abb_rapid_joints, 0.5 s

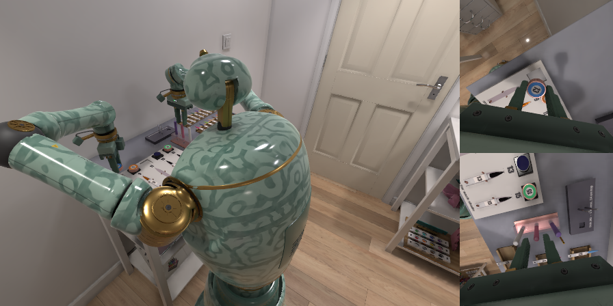R joints 106 45 -74 102 146 -136 19, 520 -222 127, -1 1 -100, 100 -1 -1, 28. L joints 133 25 -119 98 140 -86 135, 526 115 81, 0 0 -100, 74 -68 0, 36. Torso joints 207. Base. Camera -169 420 625, 44 -68 -59, -82 -57 3
T_ROB_R: MoveAbsJ [106.2,44.6,-73.9,101.6,146.3,-135.7,19.4], vmax, fine, tool0;
T_ROB_R: g_MoveTo 28.0;
T_ROB_L: MoveAbsJ [133.4,24.5,-118.8,97.6,140.3,-86.3,134.9], vmax, fine, tool0;
T_ROB_L: g_MoveTo 36.0;
Set_torso [207.3];
Set_base [0.0,0.0,0.0];

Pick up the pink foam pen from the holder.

T_ROB_R: MoveAbsJ [95.0,45.4,-71.2,104.4,133.7,-129.6,14.8], vmax, fine, tool0;
T_ROB_R: g_MoveTo 25.0;
T_ROB_L: MoveAbsJ [133.3,24.6,-118.8,97.5,140.2,-86.3,134.8], vmax, fine, tool0;
T_ROB_L: g_MoveTo 22.3;
Set_base [0.0,0.1,0.0];
